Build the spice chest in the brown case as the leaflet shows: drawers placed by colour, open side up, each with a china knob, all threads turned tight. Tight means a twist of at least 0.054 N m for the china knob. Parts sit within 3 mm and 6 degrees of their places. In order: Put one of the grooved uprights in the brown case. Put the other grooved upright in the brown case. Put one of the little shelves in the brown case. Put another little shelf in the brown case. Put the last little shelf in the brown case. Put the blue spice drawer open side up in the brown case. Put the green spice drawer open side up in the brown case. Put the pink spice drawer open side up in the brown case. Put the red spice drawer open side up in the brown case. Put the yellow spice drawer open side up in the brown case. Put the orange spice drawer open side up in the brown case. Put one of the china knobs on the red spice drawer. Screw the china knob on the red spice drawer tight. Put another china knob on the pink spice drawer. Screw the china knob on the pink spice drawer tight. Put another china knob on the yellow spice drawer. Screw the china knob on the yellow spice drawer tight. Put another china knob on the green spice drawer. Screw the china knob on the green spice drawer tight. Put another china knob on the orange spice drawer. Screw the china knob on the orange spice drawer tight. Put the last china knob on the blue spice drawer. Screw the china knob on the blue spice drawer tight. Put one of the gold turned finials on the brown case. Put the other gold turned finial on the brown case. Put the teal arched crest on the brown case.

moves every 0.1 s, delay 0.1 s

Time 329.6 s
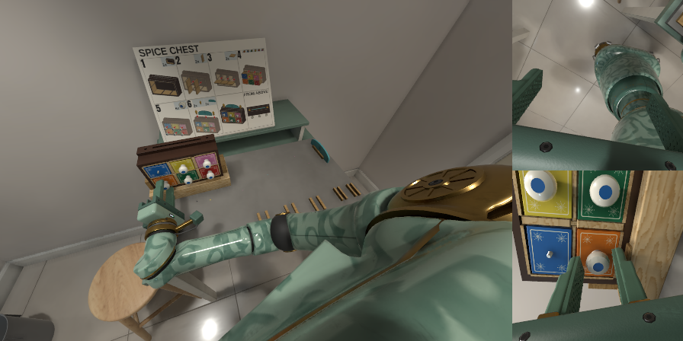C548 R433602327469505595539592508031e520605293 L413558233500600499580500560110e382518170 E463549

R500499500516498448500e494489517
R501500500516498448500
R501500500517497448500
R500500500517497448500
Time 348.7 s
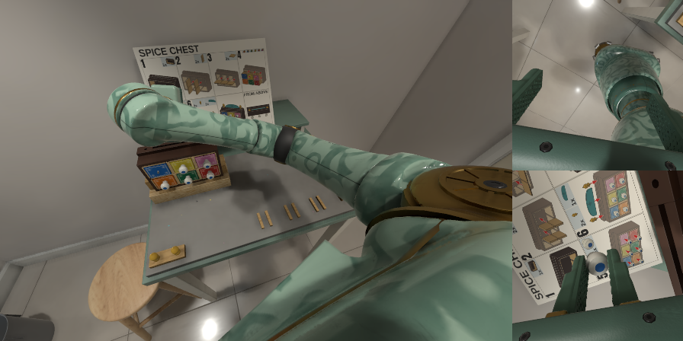C548 R450562356486546588502589454021e520568332 L413558233500600499580500560110e381518170 E463549

R490505472521496472500e479530467
R491508471520497471500e484523472
R491510471519498470500e487519474
R491513470517499470500e489517474
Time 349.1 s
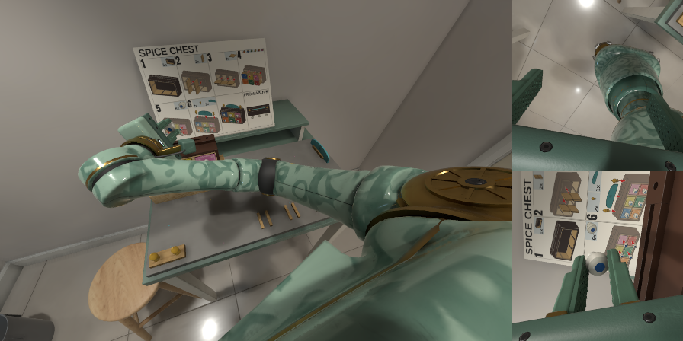C548 R445564344495521598543589483021e510581318 L413558233500600499580500560110e381518170 E463549

R491516469515500469500e490516474
R491521467511500467500e491517472
R491525467506500466500e492517471
R492529468502499465500e494516471
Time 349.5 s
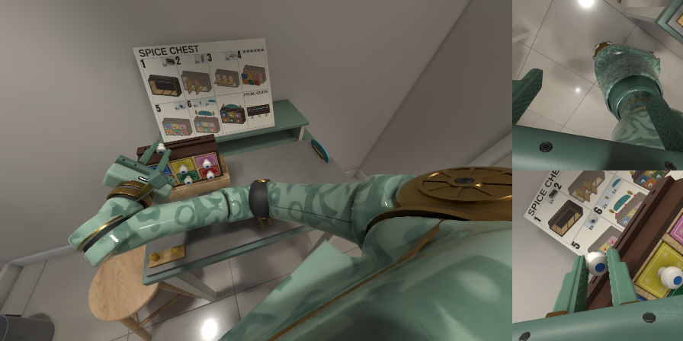C548 R441572331500503600579561498021e505588307 L413558233500600499580500560110e382518170 E463549

R492532470501499466500e496514472
R492531478500499470500e497510478
R493527488500499475500e497505486
R493519501499499480500e498500496
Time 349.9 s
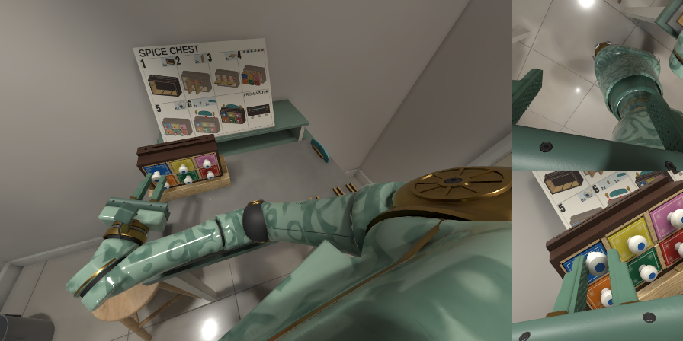C548 R437585320500502600598518500021e503594295 L413558233500600499580500560110e382518170 E463549

R494510510499500485500e497496503
R496504509500500492500e498497504
hold
hold
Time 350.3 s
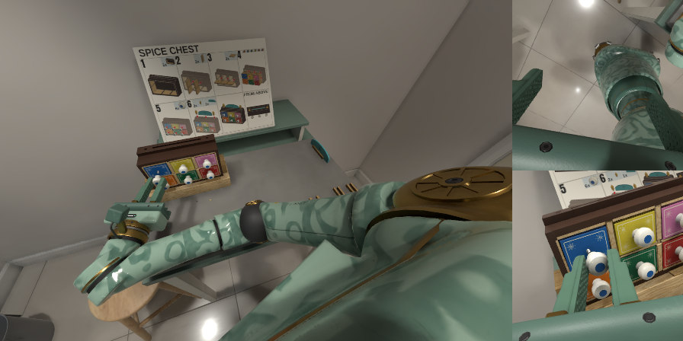C548 R435589322500502600600500500021e502593295 L413558233500600499580500560110e382518170 E463549

hold
hold
R499499502
R498498505
R498498507
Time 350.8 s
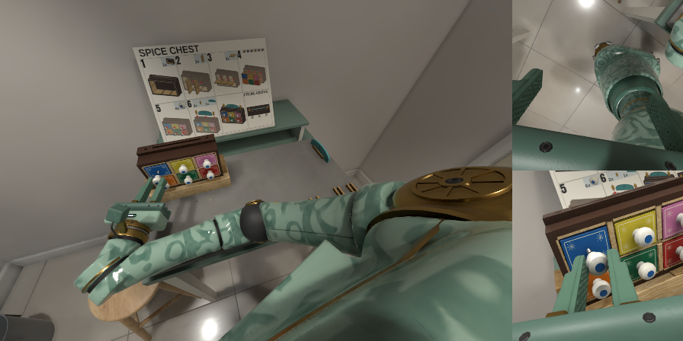C548 R435589322500502600600500500021e502593295 L413558233500600499580500560110e382518170 E463549

R498499507e501499502
R498500507e501500500
R499500506e501500501
hold
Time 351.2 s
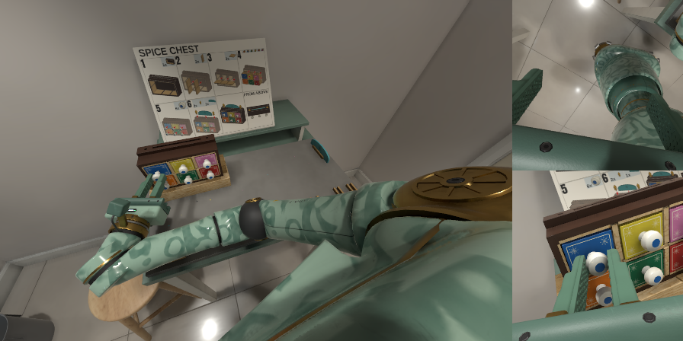C548 R434589325500502600600500500021e502592296 L413558233500600499580500560110e382518170 E463549

R500499501
hold
hold
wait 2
R500499500500499500506
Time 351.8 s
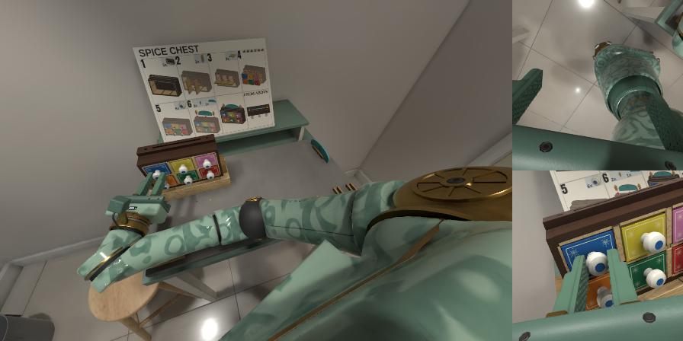C548 R434589326500502600600500500021e502592296 L413558233500600499580500560110e382518170 E463549

R500499501
R500500501500500500500
R500500500500500500510
R500500500500500500509
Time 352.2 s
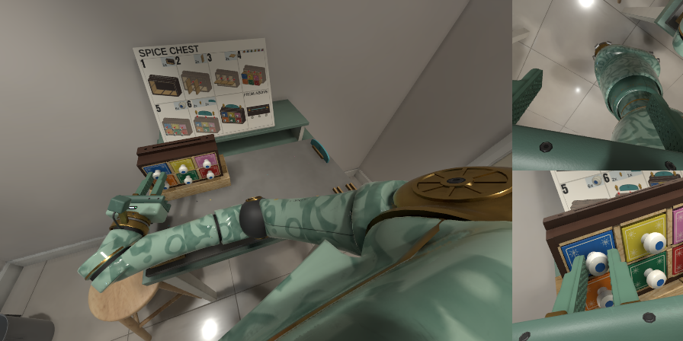C548 R434589327500502600600500500022e502592297 L413558233500600499580500560110e381518170 E463549

R500499500500498500500
R500499500501490500500
R499499500501482500500
R500500500501479500500
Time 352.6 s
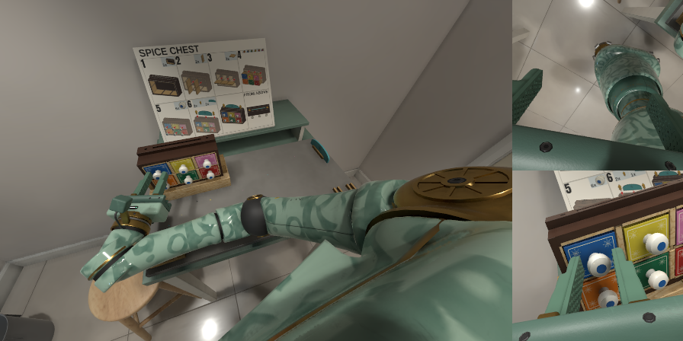C548 R433589327494501600600500506031e504592300 L413558233500600499580500560110e382518170 E463549

R500500500501482497500
R500500500505490480500
R499499500512496462500
R500499499515499454500e493484511
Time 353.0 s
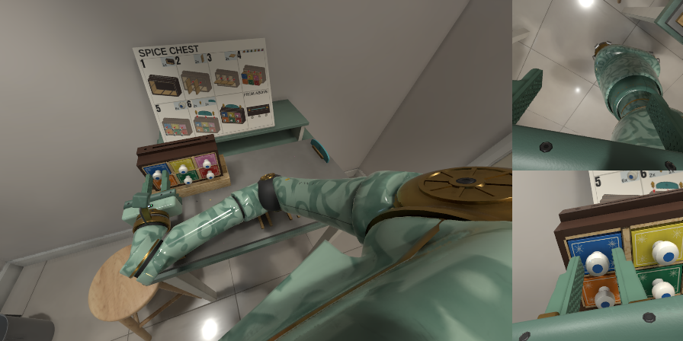C548 R433589326470501595594488530031e511588312 L413558233500600499580500560110e381518170 E463549

R500499499516500451500
R500500500516500451500
R500500500515500452500
R501500500515501452500
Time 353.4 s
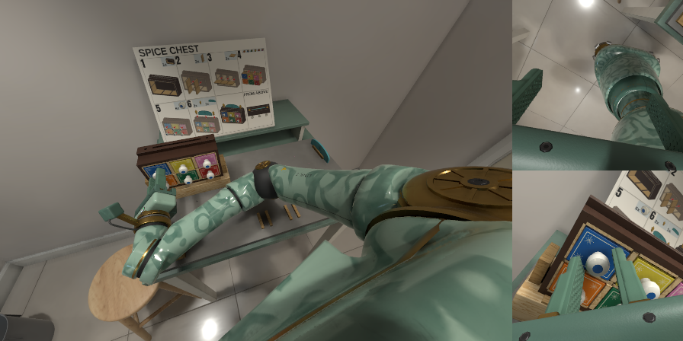C548 R433589326469500595561424520031e509581317 L413558233500600499580500560110e382518170 E463549

R500499499515500452500e496492502
R500499500515500452500e499497501
R501500500515500452500e500499500
R501500500516500452500
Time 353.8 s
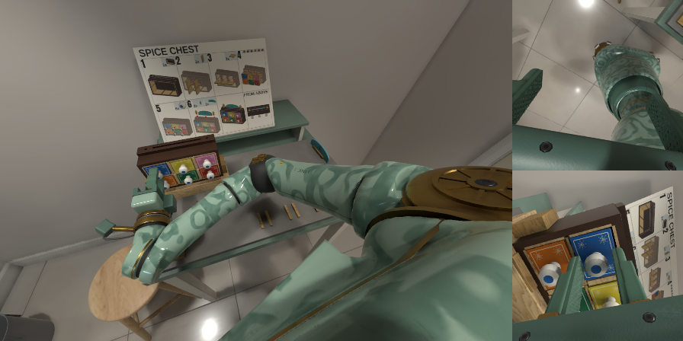C548 R433589326469501595495400499031e507578318 L413558233500600499580500560110e382518170 E463548

R500500499515500455500
R500500500509500471500
R500500500503500489496
R501499500
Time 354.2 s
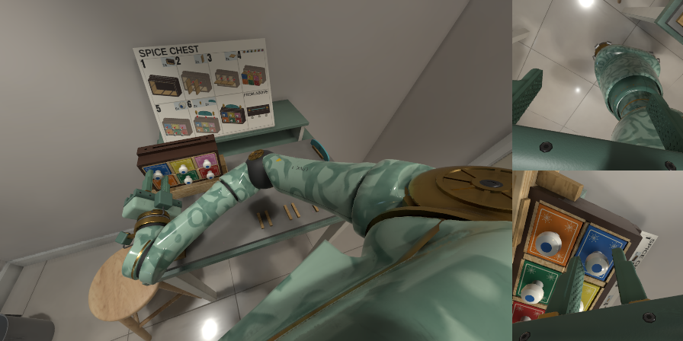C548 R433590326469500595440422481031e505575319 L413558233500600499580500560110e382518170 E463549

R501499499500500501496
hold
R500499500500500500496
hold
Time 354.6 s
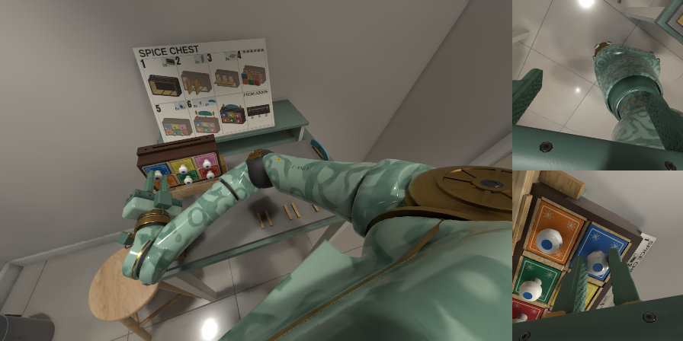C548 R433590326469500595439423480023e505575319 L413558233500600499580500560110e382518170 E463549

R500500500498500504496
R500500500493500523500
R500500500486500542500
R500499500483500552500
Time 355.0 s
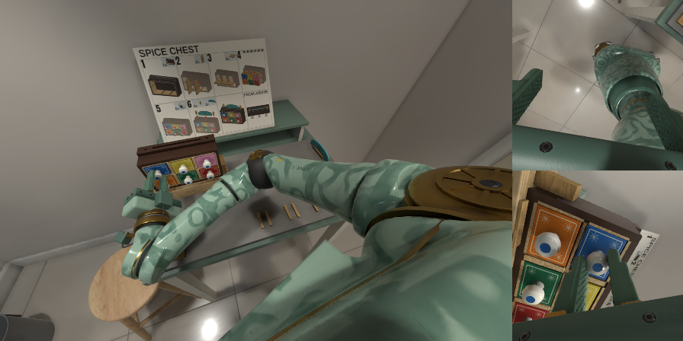C548 R433590326469501595450415484022e506576319 L413558233500600499580500560110e381518170 E463549

R501499500483500554500
R501500500483500554500
R500500500483500554500
R500500500483500554500
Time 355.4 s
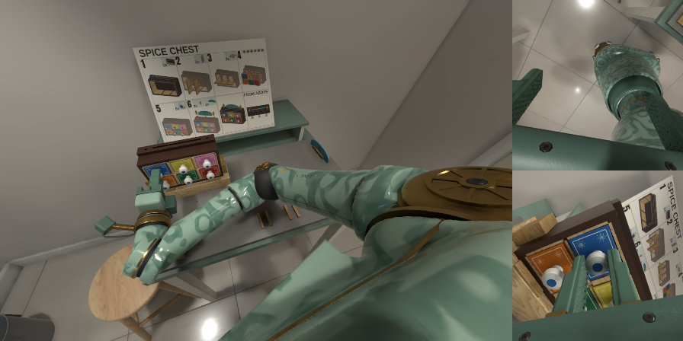C548 R433589326469501595526404509022e510584315 L413558233500600499580500560110e382518170 E463549

R500500500482500554500
R500499500482500553500e506514490
R500499500483500553500
R500500500483500555500
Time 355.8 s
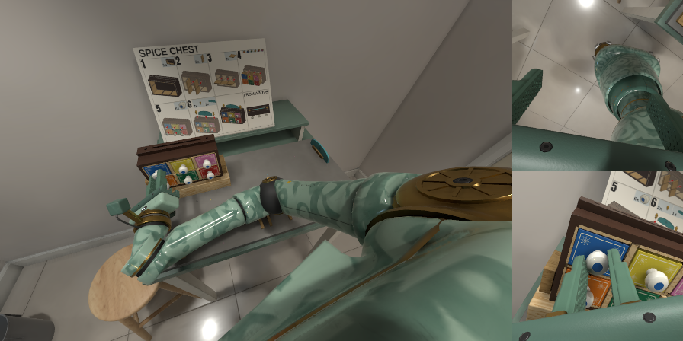C548 R433589326469501595585456528022e513591310 L413558233500600499580500560110e381518170 E463549

R500500500483500555500
R500500500483500554500e505513486
R500500500482500554500
R500500500482500554500
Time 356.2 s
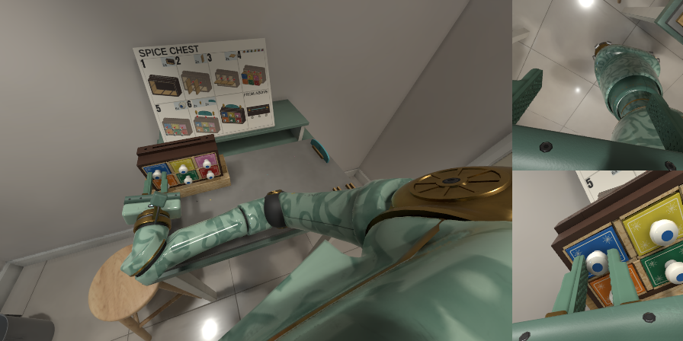C548 R433589326469500595588538528022e515597304 L413558233500600499580500560110e381518170 E463549

R501499500483500554500e505511484
R501499500483500553500
R500500500482500554500
R500500500483500554500e503509482
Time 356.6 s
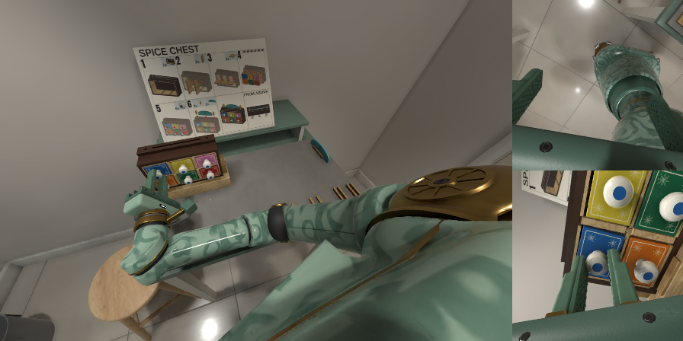C548 R433589327469501595532594510022e518603297 L413558233500600499580500560110e382518170 E463549

R500500500483500554500
R500500500482500554500
R500500500482500554500e501507481
R500500500482500554500
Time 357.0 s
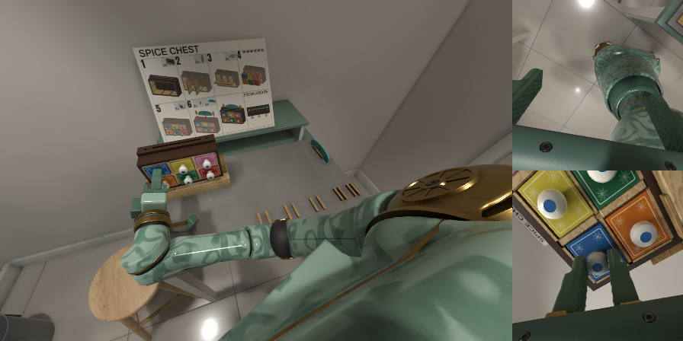C548 R433589327469500595455588485022e519607288 L413558233500600499580500560110e381518170 E463549

R500500500484500550500
R500499500490500532500
R500499500496500512510
R500500500499500502509
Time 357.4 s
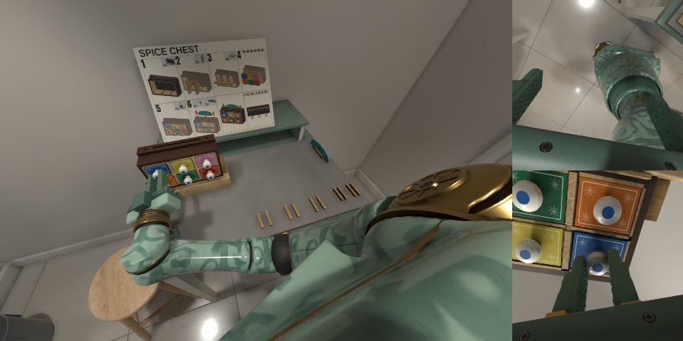C548 R433589327469500595411536471022e519609281 L413558233500600499580500560110e381518170 E463549

hold
hold
R500499500
hold
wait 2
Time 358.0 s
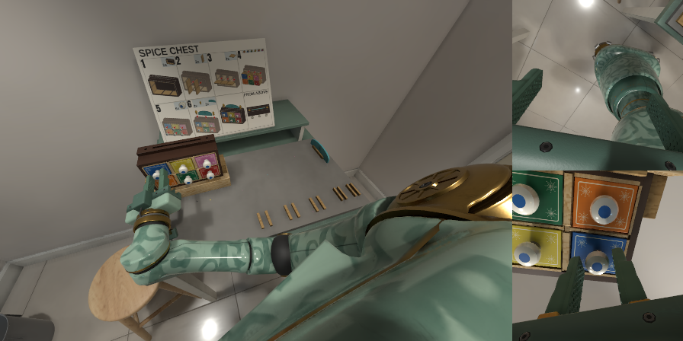C548 R433589327469500595411534471031e519609281 L413558233500600499580500560110e382518170 E463549

R501501499507500477500e500498512
R501501499514500455500
R501500500517499447500
R501500500517499446500e499493520
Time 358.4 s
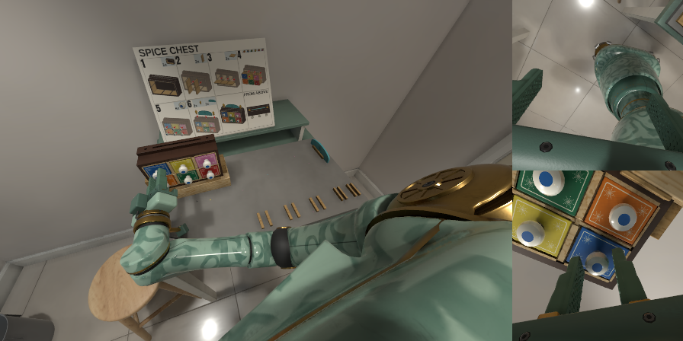C548 R433589326469501595433571478031e519608285 L413558233500600499580500560110e382518170 E463549

R501500500518500446500
R500499500518500446500
R500499501517500446500e496490520
R500499500517500446500
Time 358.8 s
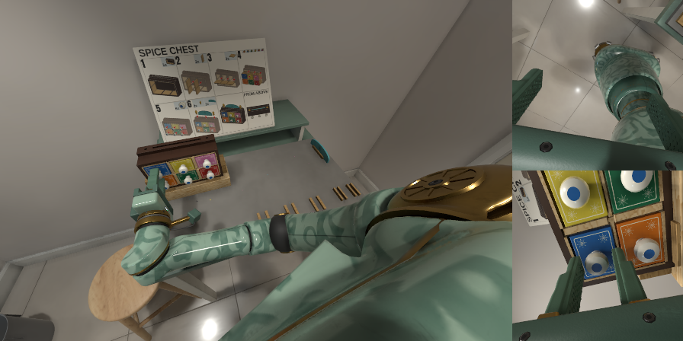C548 R433589326469501595496600498031e519605293 L413558233500600499580500560110e382518170 E463549

R501499500518500446500
R501499500518500446500e496488518
R500499500517500447500
R500500500517500447500
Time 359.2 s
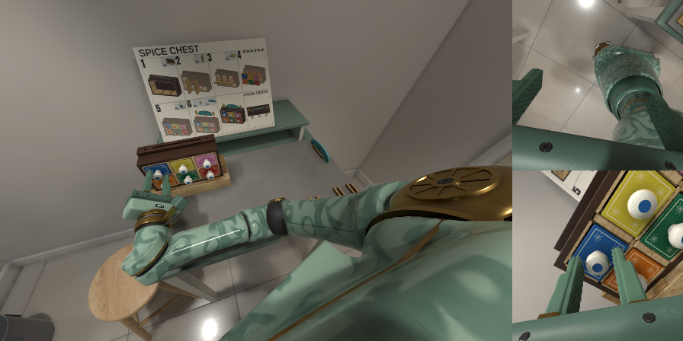C548 R433589326469500595575562524031e517600301 L413558233500600499580500560110e382518170 E463549

R500500500517500445500e494486517
R500499500517500446500
R500499500517500447500
R500499500517500447500
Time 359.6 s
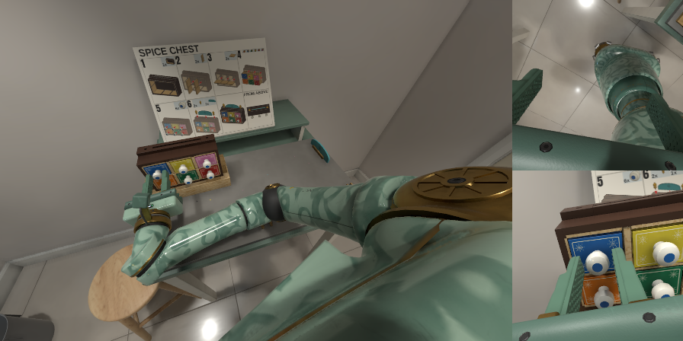C548 R433589326469500595594482531031e514594308 L413558233500600499580500560110e382518170 E463549

R500499500517500446500e493482514
R500499500517500446500
R500499500517500446500
R501500500517500446500
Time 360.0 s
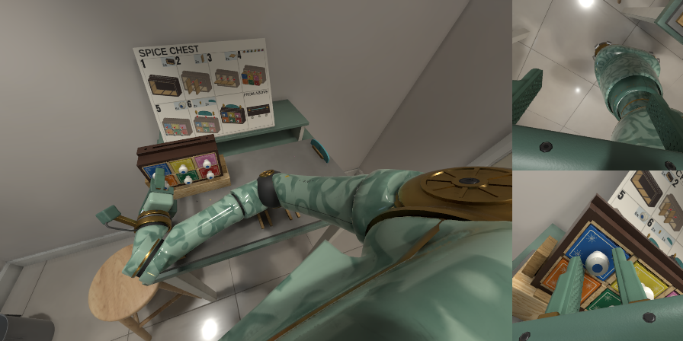C548 R433589327469500595550415516031e511587313 L413558233500600499580500560110e382518170 E463549

R500499500517500446500
R500499499517500446500
R500499499517500446500e490480508
R500499500516500450500
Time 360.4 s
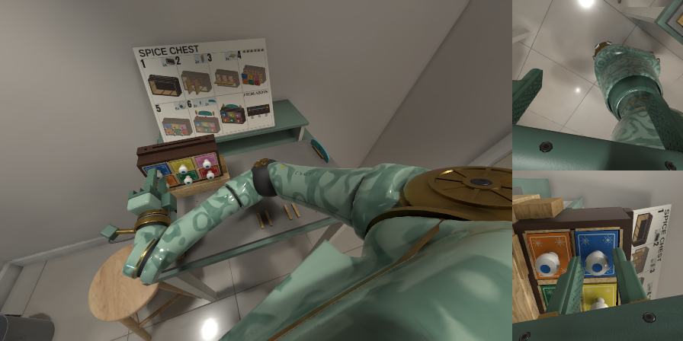C548 R433590326469500595473404491031e508581317 L413558233500600499580500560110e382518170 E463549

R500499500510500468500
R500500500503500488496
hold
R501499500500500501496
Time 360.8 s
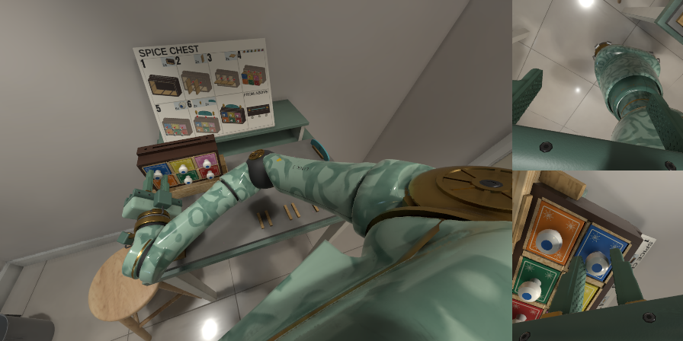C548 R433590326469501595438424480027e506575319 L413558233500600499580500560110e382518170 E463549

hold
R500499500500500501496
hold
R500499500498500504496
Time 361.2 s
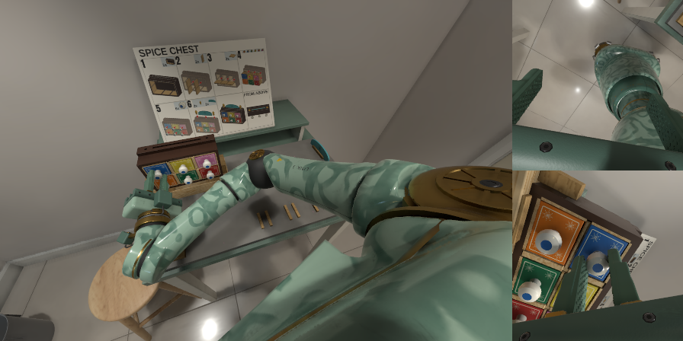C548 R433589327469500595439423480022e506575319 L413558233500600499580500560110e382518170 E463549

R501500500492500522500
R501500500486500542500
R501500500484501552500
R501500500483501554500
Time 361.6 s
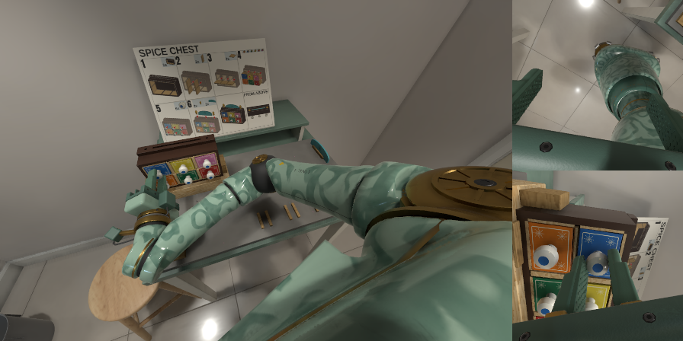C548 R433589327469501595466406490022e507579318 L413558233500600499580500560110e382518170 E463549

R500500500483500554500
R500500500483500554500e507515492
R501500500483500554500
R500500500483500554500
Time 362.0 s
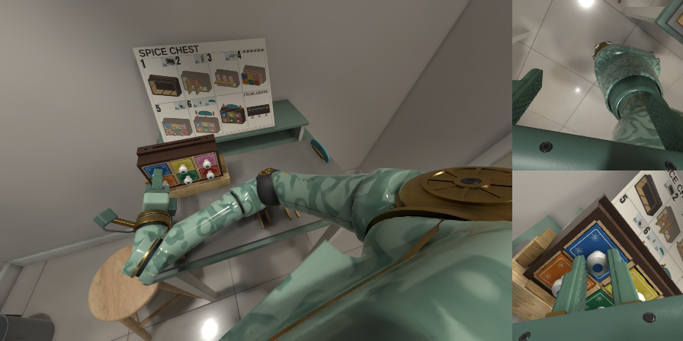C548 R433589327469501595553417517022e511586314 L413558233500600499580500560110e381518170 E463549

R500500500483500554500
R500500500483500553500e507514489
R501500500483499554500
R501500500483500555500
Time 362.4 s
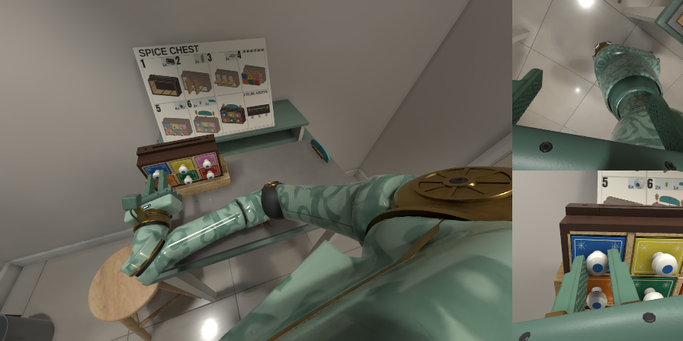C548 R433589327469501595594486531022e514593309 L413558233500600499580500560110e382518170 E463549

R500500500483500553500
R500500500483500553500e505512485
R500500500482500554500
R501500500482500554500
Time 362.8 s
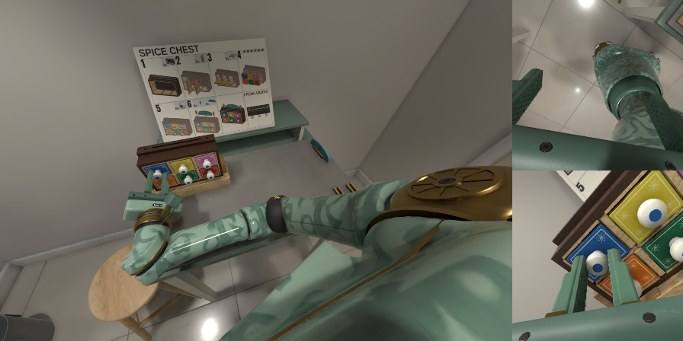C548 R433589327469500595579556525022e516599302 L413558233500600499580500560110e382518170 E463549

R501500500483500554500e504510483
R500500500483501553500
R500500499482500554500
R500500500482500554500e503509483
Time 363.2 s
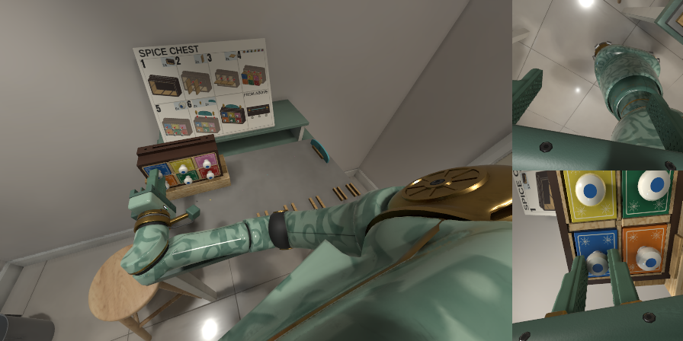C548 R433589327469501595503600500022e518604294 L413558233500600499580500560110e381518170 E463549

R500500500482500554500
R501500500483500553500
R500500499482500554500e502506481
R500500499483500550500
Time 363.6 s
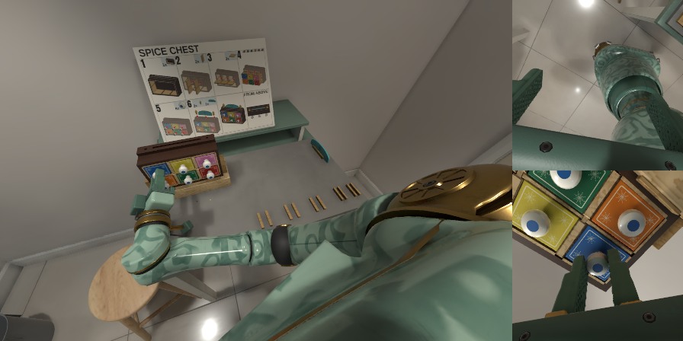C548 R433589327469500595431569477022e519607286 L413558233500600499580500560110e382518170 E463549

R500500499490500532500
R501500500497500512510
R501500500499500502509
hold
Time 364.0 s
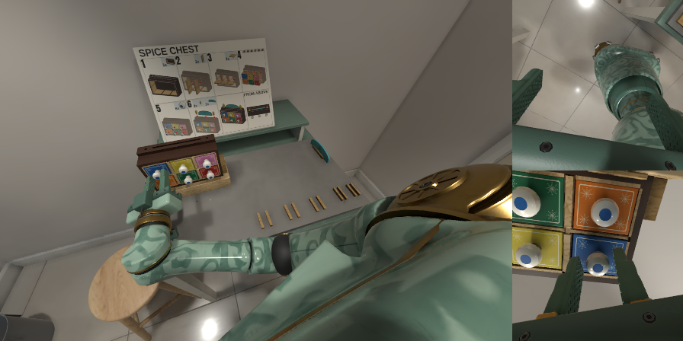C548 R433589327469500595411534471032e520609281 L413558233500600499580500560110e382518170 E463549

hold
R500499500
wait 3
R500500499507500478500
R500500499515500456500e499495518
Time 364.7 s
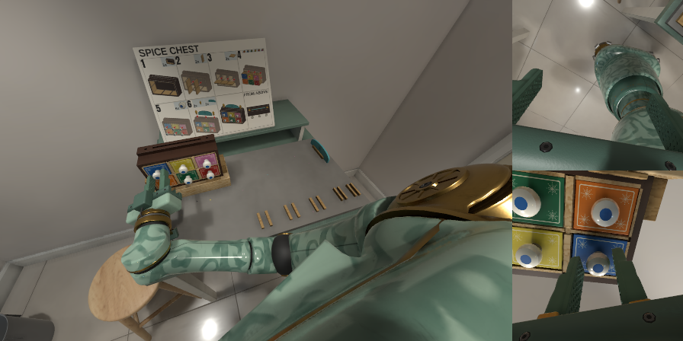C548 R433589327469501595411534471031e519609281 L413558233500600499580500560110e382518170 E463549

R501499500518500446500
R501499501517500446500
R500499500517500445500e498492520
R500499500517500446500
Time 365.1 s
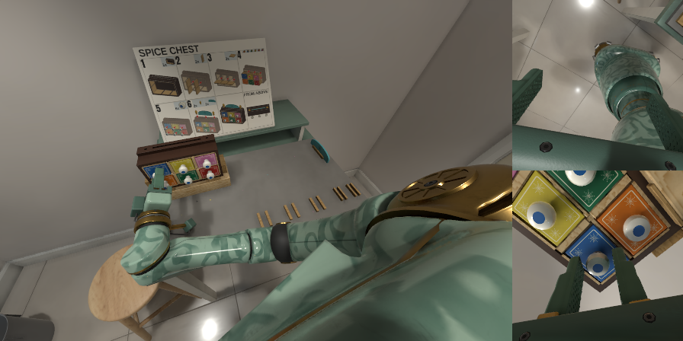C548 R433589327469501595457589485031e519607288 L413558233500600499580500560110e382518170 E463549

R501499500517500446500
R501499500517499446500e497490520
R500499500517499446500
R500500501518500446500
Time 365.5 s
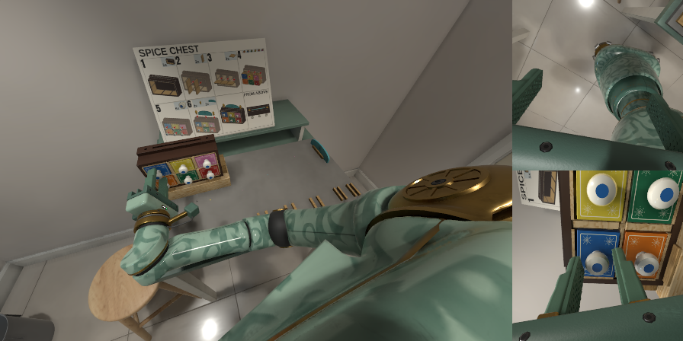C548 R433589326469501595535593511031e518603297 L413558233500600499580500560110e382518170 E463549

R500500500518500447500e494487517
R500499500517500447500
R500499500517500446500
R500499500517500446500
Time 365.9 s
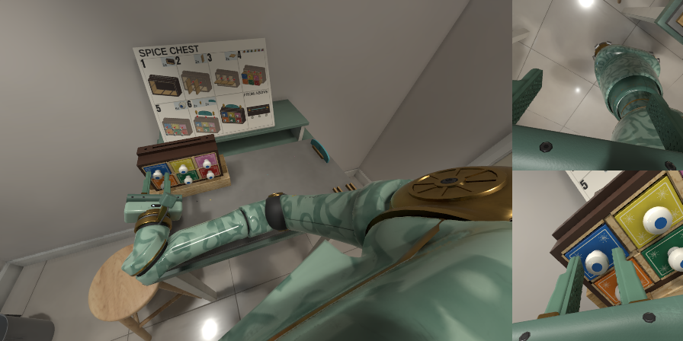C548 R433589327469500595585544528031e516597304 L413558233500600499580500560110e382518170 E463549

R501499500517500445500e493484516
R501499500517500446500
R500499500517500446500
R500500500517500447500
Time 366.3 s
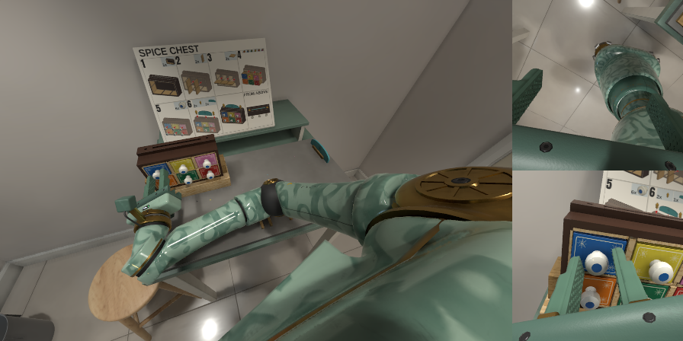C548 R433589327469501595584452527031e513591310 L413558233500600499580500560110e382518170 E463549

R500500500517500446500
R500499500517500446500e492481512
R500499499517500445500
R500499499517500446500
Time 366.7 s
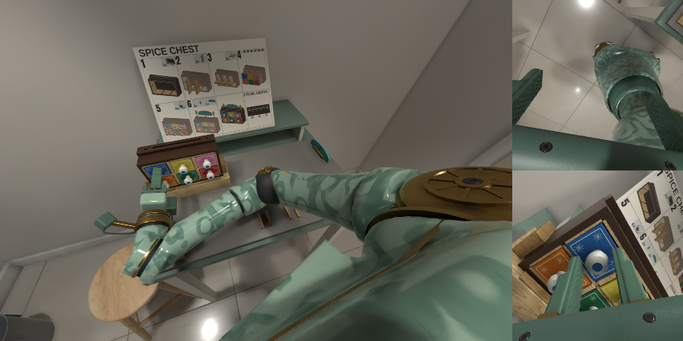C548 R433589327469500595523403508031e510584315 L413558233500600499580500560110e382518170 E463549

R500499500517500446500
R500499500516500450500
R500499500510500468500
R500500500503500489496
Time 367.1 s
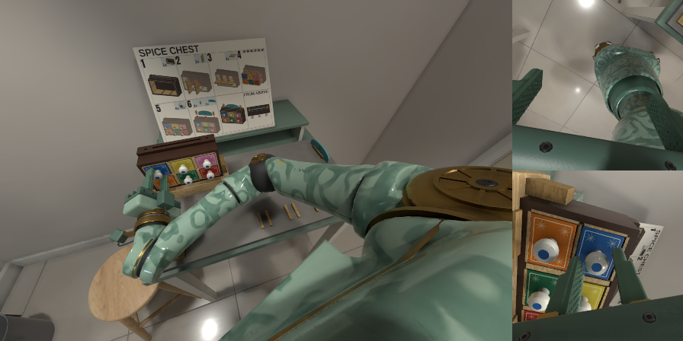C548 R433589327469500595454412485031e507577318 L413558233500600499580500560110e382518170 E463549

hold
R501500500499500500496
R501499500499500500496
R500499500500500501496
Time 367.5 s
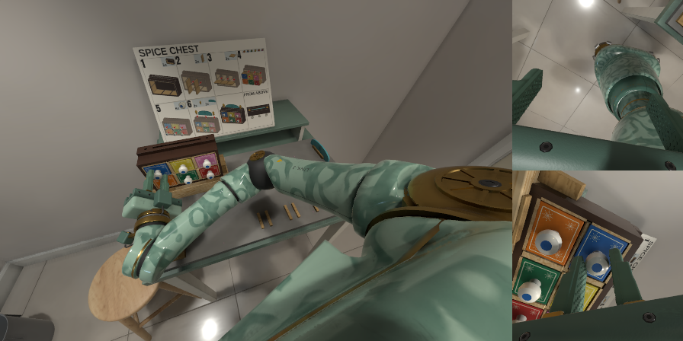C548 R433589327469501595439423481026e506576319 L413558233500600499580500560110e382518170 E463549

R500499499500500501496
hold
R500500500500500500496
R500500500499500504500
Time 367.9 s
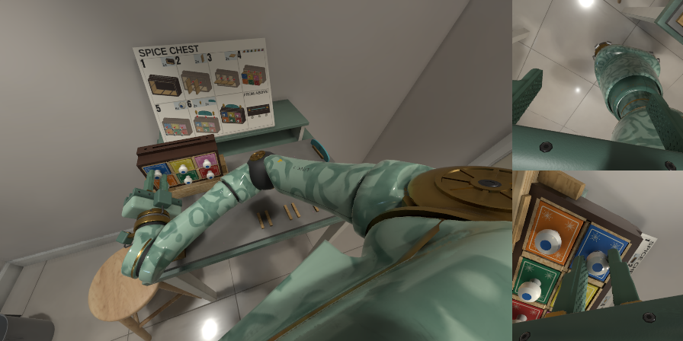C548 R433589326469501595439423481023e506576319 L413558233500600499580500560110e382518170 E463549

R501500500493500522500
R501500500487500542500
R500499500484500552500e507514494
R500499499483500554500
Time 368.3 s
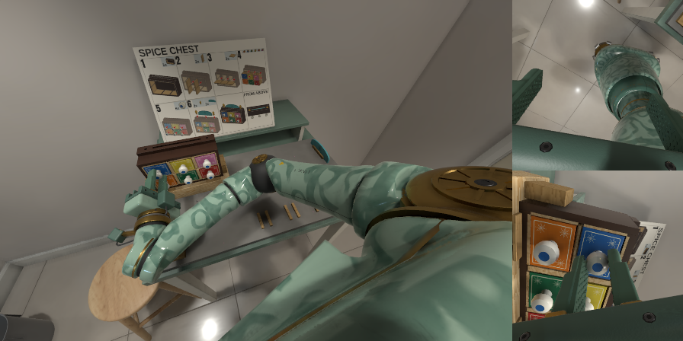C548 R433589327469501595467406490022e508579317 L413558233500600499580500560110e382518170 E463549

R501499499482500554500
R501500500483500554500
R500500500483500554500
R500500500483500554500e506515490
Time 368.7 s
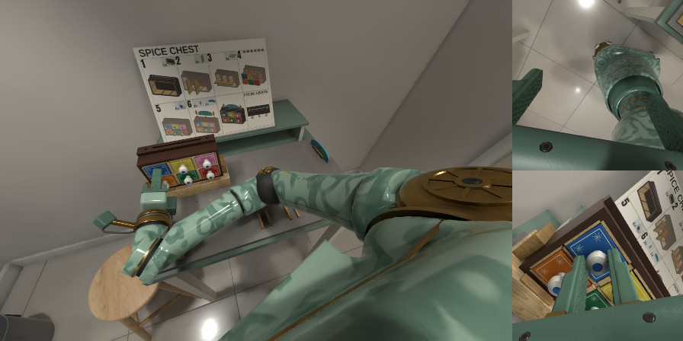C548 R433589327469501595544411515022e511587314 L413558233500600499580500560110e382518170 E463549

R501500500482500554500
R501500500482500555500
R500500500483500554500
R500500500483501554500e505513486
